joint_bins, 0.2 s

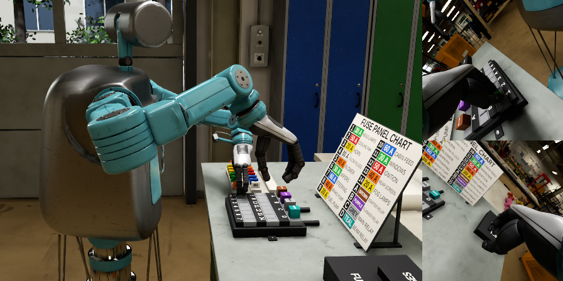R joints 119 83 -94 133 -104 78 -129, 416 -327 246, 0 0 -100, 100 1 0, 27, tips 15 26 124, 21 68 126, 4 68 125. L joints 63 48 -69 116 89 -57 -33, 391 92 67, 1 -9 -100, 0 100 -9, 3, tips 15 -38 124, 20 -56 125, 4 -57 125. Torso joints 317. Base. Camera 218 -1284 559, 6 97 -24, 100 -6 1

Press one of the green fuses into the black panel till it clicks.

128 128 128 128 128 128 128 72 128 128 128 128 128 128 128 128 128 127 128 128 128 127 129 127 0 128 128 128 128 128 128 128 128 128 128 128 128 128
